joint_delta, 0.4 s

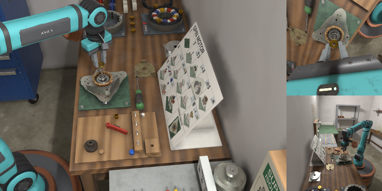R joints -15 -12 111 0 80 -90, 517 121 960, 0 0 -100, -97 -26 0, 27. Camera 233 -841 1801, 30 62 -73, 89 -46 -1

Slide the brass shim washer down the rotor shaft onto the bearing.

R500501508500491500494
